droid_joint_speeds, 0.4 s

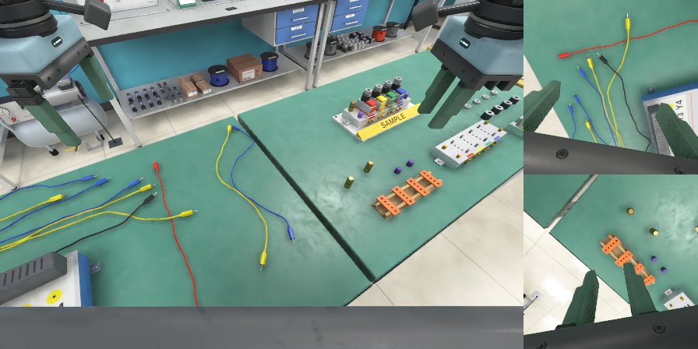R joints 114 50 -66 102 -82 115 -36, 469 -282 1142, 0 1 -100, 100 0 0, 30. L joints 114 50 -66 102 -82 115 -35, 467 282 1144, 0 0 -100, -100 -1 0, 110. Torso joints 454. Base. Head 0 51. Camera 161 0 1363, 63 0 -78, 0 -100 0

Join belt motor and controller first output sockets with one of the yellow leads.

[0.00, -0.02, -0.02, 0.02, 0.01, 0.01, 0.09, 0.80, 0.00, -0.02, -0.01, -0.01, -0.04, -0.01, -0.05, 0.36, 0.000, 0.001, 0.000, 0.000, 0.00, 0.00]
